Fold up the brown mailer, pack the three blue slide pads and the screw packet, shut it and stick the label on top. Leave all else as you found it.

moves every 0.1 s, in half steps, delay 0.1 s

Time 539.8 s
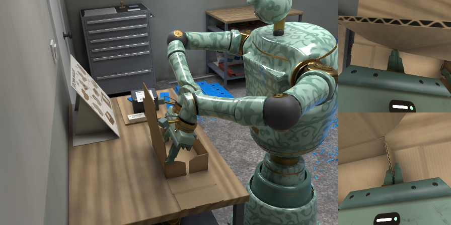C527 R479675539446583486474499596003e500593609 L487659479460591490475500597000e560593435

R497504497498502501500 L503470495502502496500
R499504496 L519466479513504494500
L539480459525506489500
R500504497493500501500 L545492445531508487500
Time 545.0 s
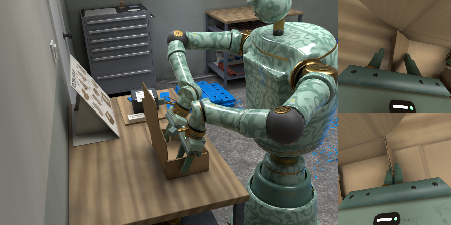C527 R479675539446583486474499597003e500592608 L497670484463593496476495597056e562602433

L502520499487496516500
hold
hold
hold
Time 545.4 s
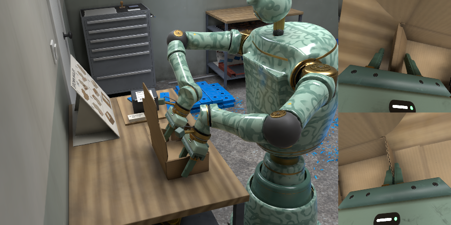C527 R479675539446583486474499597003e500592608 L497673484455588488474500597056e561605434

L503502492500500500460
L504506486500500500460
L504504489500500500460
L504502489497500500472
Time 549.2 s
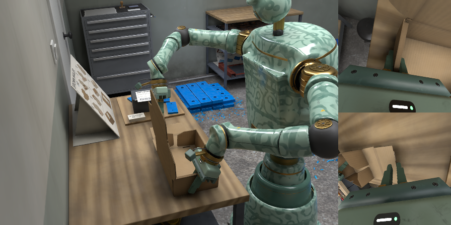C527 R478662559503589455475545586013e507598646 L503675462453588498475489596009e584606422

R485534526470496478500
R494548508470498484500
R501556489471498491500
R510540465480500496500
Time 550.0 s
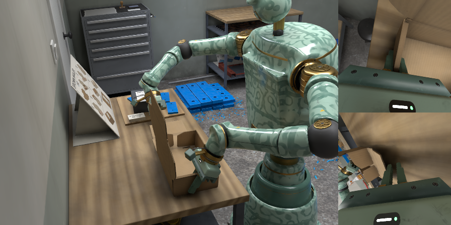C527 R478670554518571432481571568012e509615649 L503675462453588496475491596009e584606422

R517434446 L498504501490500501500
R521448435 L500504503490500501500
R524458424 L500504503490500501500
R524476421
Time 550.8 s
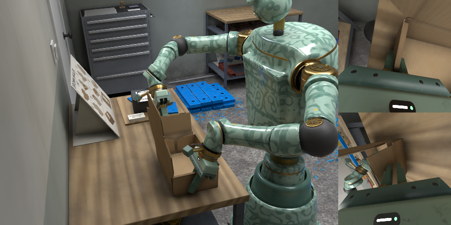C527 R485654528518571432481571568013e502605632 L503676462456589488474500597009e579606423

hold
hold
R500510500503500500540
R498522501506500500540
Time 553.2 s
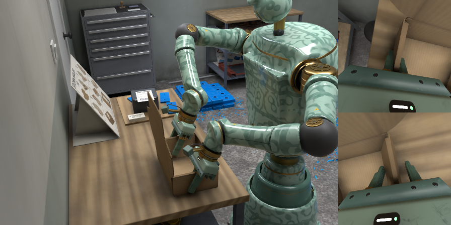C527 R488673517455589487474501597056e509580582 L503676462456589488474500597009e579606423

hold
hold
R498504510502500499460
R496506514502500499460
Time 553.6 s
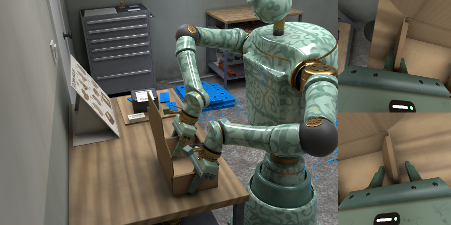C527 R488673517454588488474500597051e510581581 L503676462456589488475500597009e579606423

R496504511500500500460
R493504514501500502474
R498504507503500500500
hold
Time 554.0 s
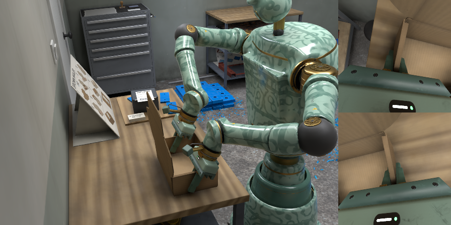C527 R487673519454588488474500597009e509581583 L503676463457589488474500597009e579606424

hold
R500504500500500500497 L499502496500502506510
L499502496500502506509
R500504500
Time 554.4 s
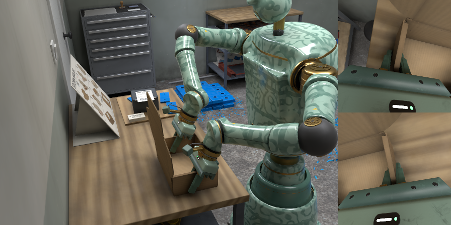C527 R487673519454588489475499597009e509581582 L503675463456589488474500597019e579606424

R500504500499500498509
L503504497
R500510500 L516494500
R500516500e491520508 L531484505
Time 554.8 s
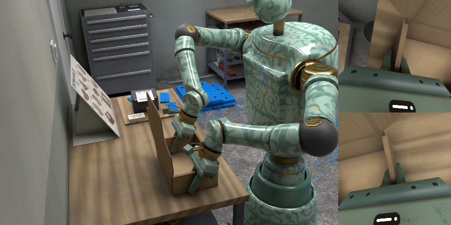C527 R487674519454588488475500597010e509581582 L504675462456589488474500597018e579606423

R500518500500500500509e488530508 L536474508
R500520500e491528505 L538472510498500501500
R500524500e494526500 L535472510
R498526501e497518497 L533476508
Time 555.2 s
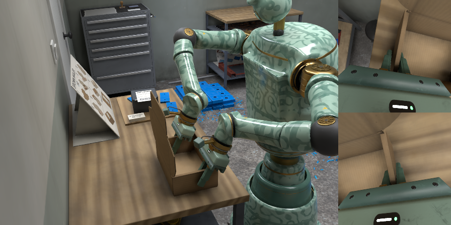C527 R488675519456589488474500597010e507585584 L512670464454588488475500597018e585604421

R497526500e499516493 L518486503
L503496500
hold
hold
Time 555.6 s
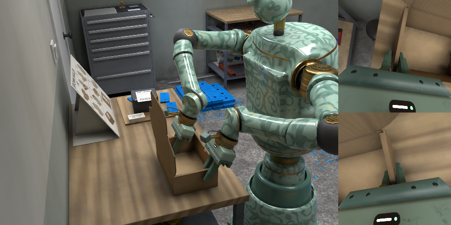C527 R488676519457590489475500597010e507586584 L515667465454588488475500597018e588603420

R497504500498500507540 L499500498502500499482
R497482500498500507540
R504442502500498500540
R512410505502498490525
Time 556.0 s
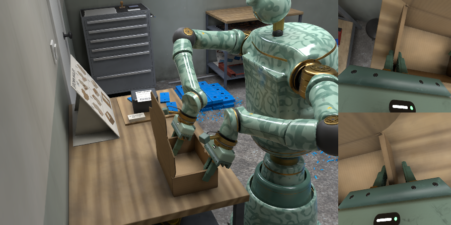C527 R488670519458590489474500597050e507582586 L515667465455589488475500597009e588603420

R516410515505496488500 L501498502
R511420525507490486500 L500500503
R502446543508482488500 L497498508
R495468559508476491500 L494496518
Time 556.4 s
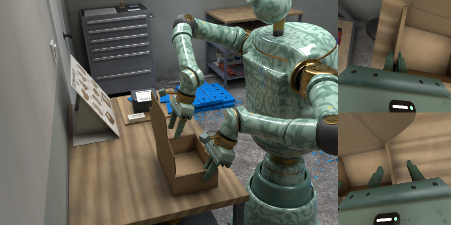C527 R490655523466594490469499595065e508573593 L515667465455589488475500597009e588603420

R492480573508470493500 L487496537
R490488580508466493500 L482496555e440490520
R488492581508466493500 L478498561
R488494581508466493500 L480500559
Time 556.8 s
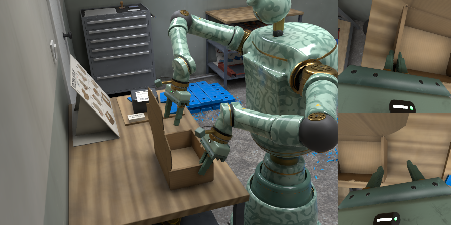C527 R488651539474596489448496585065e506572610 L512667474455588488474500597009e580602423

R490494580509466495500 L487504543
R490492580509466495500 L493504522
R490492580509466495500 L498502510
R492494580509464495500
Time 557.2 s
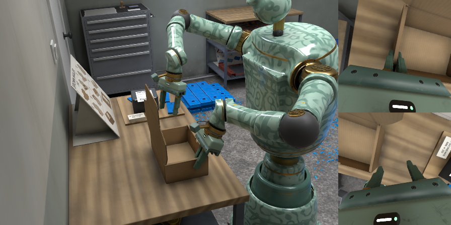C527 R486650557480597488428494569065e506576630 L509667482455588488474500597009e570602428

R495496580509466495500
R498498581509466495500
R501498581509466495500e528510563
R505498580509466495500
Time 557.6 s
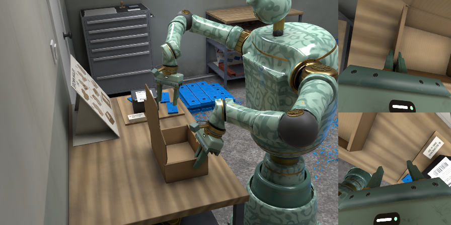C527 R485649575487599490412493547065e511580646 L509667482455588488475500597009e569602428

R505498580510466494500
R507498581510464494500
R507498581509466495500
R505498580509466495500
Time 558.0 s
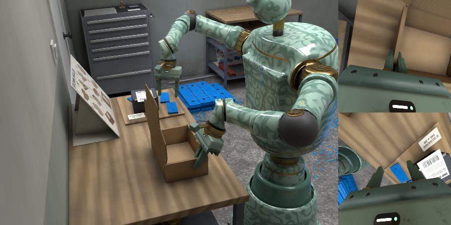C527 R487649592494600494403495522065e518583660 L509667482455588488475500597009e569602428

R507500579509466495500
R505502577509466495500
R504518560507474496500
R501532541506484498500
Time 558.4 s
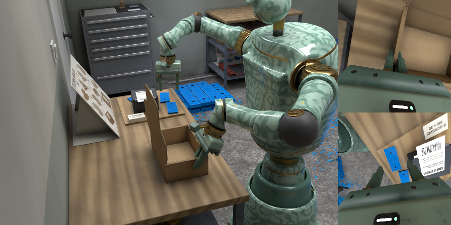C527 R488650609498600498400498497065e526588670 L509667482455588488475500597009e569602428

R501526523503490497500
R501512510502496499500
R501504504
hold
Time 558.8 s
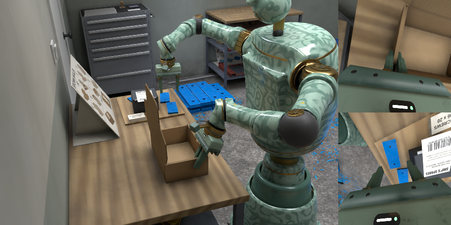C527 R488655613500600500400500491065e529592673 L509667482455588488475500597009e569602428

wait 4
R502498499
hold
hold
hold
R506514492
R510530487
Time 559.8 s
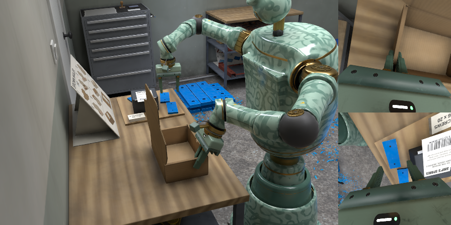C527 R488655613500600500400500491065e529591673 L509667482455588488475500597009e569602428

R508542491
R503548497
R500552500
R500552500500502500500e491512492
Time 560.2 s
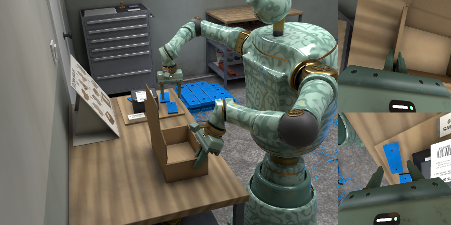C527 R490664611500600500400500491065e527594672 L509667482455588488475500597009e569602428

R502548499
R502542499
R501528502
R500512500
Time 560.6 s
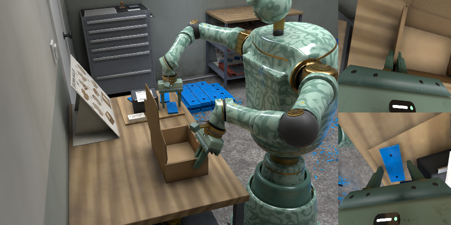C527 R490674611500600500400500492065e525597670 L509667482455588488475500597009e569602428

R500502500
hold
hold
hold
R500500500500500500460
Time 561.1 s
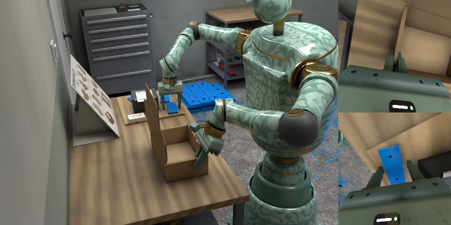C527 R490676611500600500400500492065e525598670 L509667482455588488475500597009e569602428

R500500500500500500460
R500500500500500500460
R501500502500500500490
R501474502500500500490
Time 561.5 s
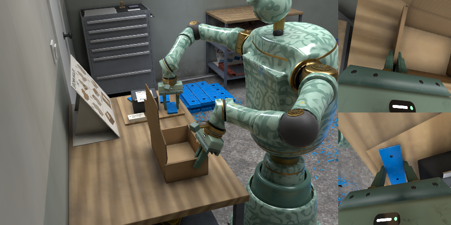C527 R490676611500600500400500492047e525598670 L509667482455588488475500597009e569602428

R501430502500500500490
R500400497
R502396493502502499500
R502414480502508499500
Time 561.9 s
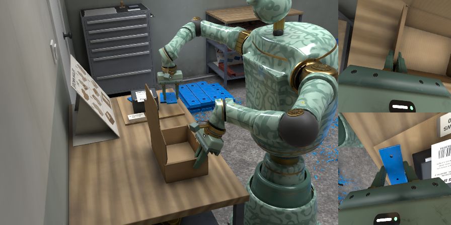C527 R490660611500600500400500492047e527594672 L509667482455588488475500597009e569602428

R497440460502516499500
R495464439502526499500e463456450
R495486423500532500500
R495496415498536501500
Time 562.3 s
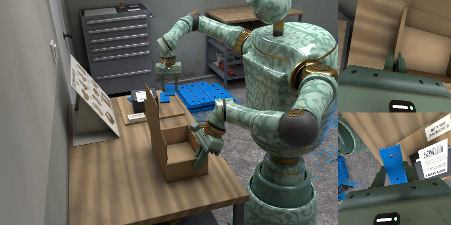C527 R489649601500600501400500507047e522586666 L509667482455588488474500597009e569602428

R497498413497538500500
R497498413497538500500
R497500413499538498500
R497500413500536500500
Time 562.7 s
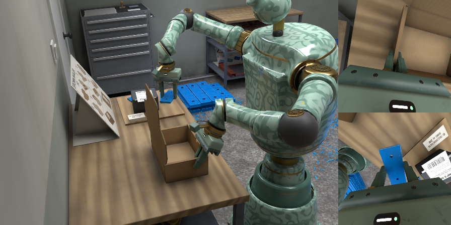C527 R487649582500600501406500535047e513579650 L509667482455588488475500597009e569602428

R498500412498536501500
R501500412498538501500
R505500414497538500500
R508500414497538500500
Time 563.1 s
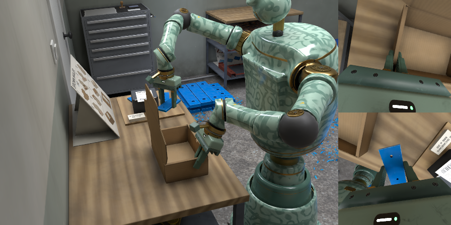C527 R487649563500600501420499560047e507575631 L509667482455588488475500597009e569602428

R510500413498538501500
R510500413498536501500
R510500413498536501500
R510502413499538498500
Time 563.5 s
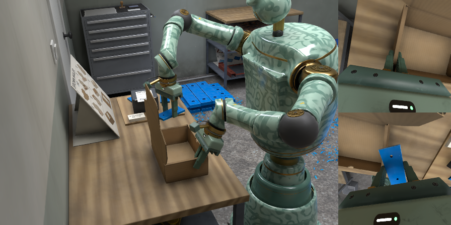C527 R488649542500600501443499582047e506572608 L509667482455588488475500597009e569602428

R510502413499538498500
R509506418498536501500
R510516426498532501500e508526433
R507540444497524500500
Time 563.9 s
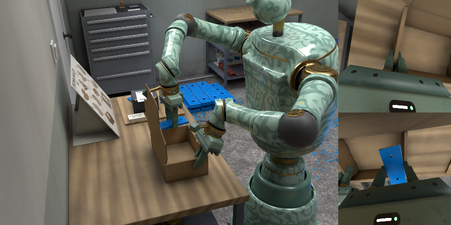C527 R490651526500600501465499594047e508573594 L509667482455588488475500597009e569602428

R503568466497514500500
R501590486498508501500
R500602494
R500588500
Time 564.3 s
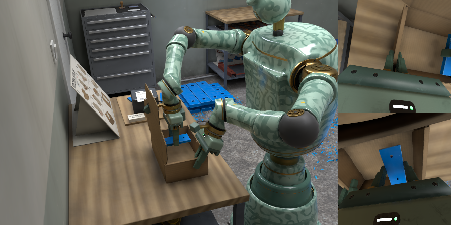C527 R490670519500600501475499597047e507587584 L509667482455588488475500597009e569602428

R501558502
R501528502
hold
hold
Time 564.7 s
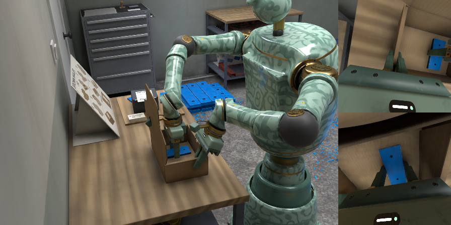C527 R490678519499600500475500597047e506592583 L509667482455588488475500597009e569602428

hold
R500502500499500498518
hold
hold
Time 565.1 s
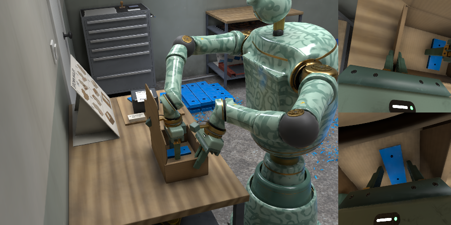C527 R491678519500600500475500597065e506592583 L509667482455588488475500597009e569602428

hold
R500476503
R500432503e503454510
R500400503500498500500e508436509
R502394506
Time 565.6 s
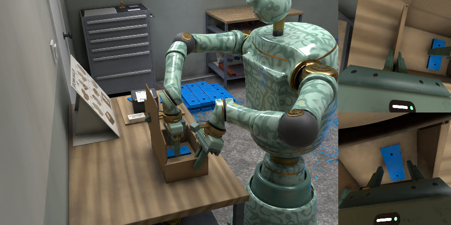C527 R490671520500600500475500597065e507588584 L509667482455588488475500597009e569602428

R500410521502494499500
R495434546502484499500
R492460573500476500500
R491482594500470500500
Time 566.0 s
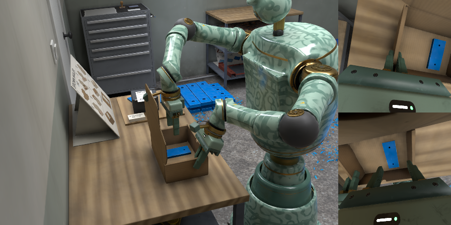C527 R490652525500600500469500595065e507576592 L509667482455588488475500597009e569602428

R489494604502466499500
R487498611502466499500
R489498613500466500500e500502608
R490498611501466502500
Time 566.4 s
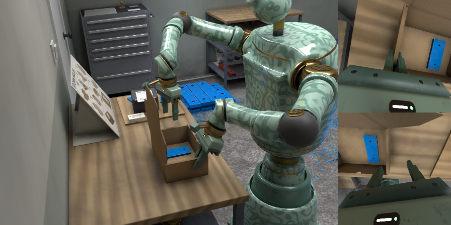C527 R488650546500600500447500585065e505574614 L509667482455588488475500597009e569602428

R489498610503464500500
R490498611502464499500
R489500613502466499500
R490500611503466500500
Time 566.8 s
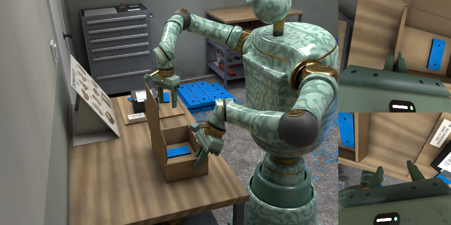C527 R486649573500600499424501565065e510578643 L509667482455588488475500597009e569602428

R490500611503464500500
R490500611502464499500
R491500613500464500500
R493500612501466502500
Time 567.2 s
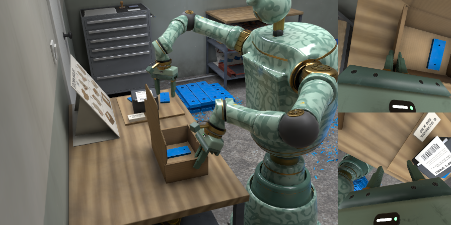C527 R484649595500600499411500546065e517583658 L509667482455588488475500597009e569602428

R491500613503466500500
R490500611503464500500
R489500610503464500500
R489500613503466500500
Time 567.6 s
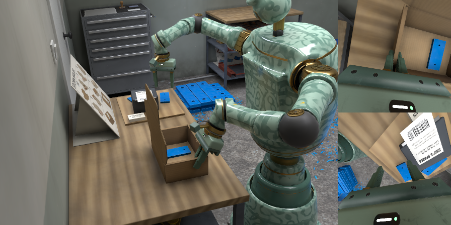C527 R482649622500600499402500517065e532592676 L509667482455588488475500597009e569602428

R491510597501470502500
R496530575500478500500
R498534549502486499500
R497520524503492500500
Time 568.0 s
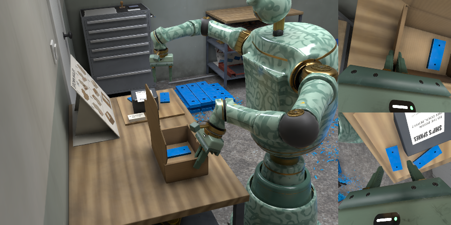C527 R481653640500600499400500498065e540598682 L509667482455588488475500597009e569602428

R499506508
R501502502
hold
hold
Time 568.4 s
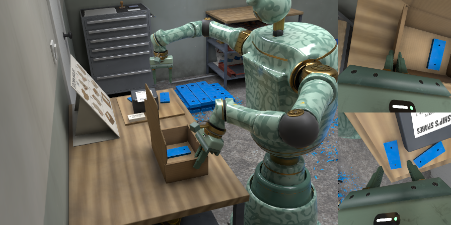C527 R481655642500600500400500495065e541598682 L509667482455588488475500597009e569602428

hold
R504512499500502500500
R506528498500504500500
R504542499
